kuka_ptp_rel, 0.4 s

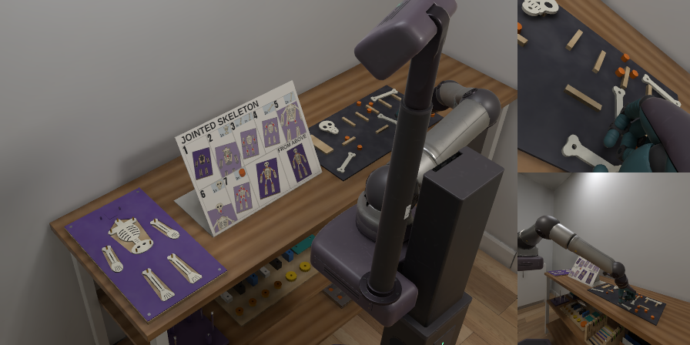R joints 85 82 46 53 -15 39 -66, 422 -556 24, 0 1 -100, 100 -8 0, 10, tips 18 29 107, 18 65 108, 6 43 74, -10 41 66, -21 40 59. Torso joints 737. Base. Camera -570 926 1364, 57 -49 -66, -65 -76 0

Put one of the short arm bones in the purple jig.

PTP_REL {A1 -0.36, A2 1.42, A3 -0.10, A4 -1.02, A5 0.00, A6 -0.36, A7 -0.71}
GRIP(9.9)
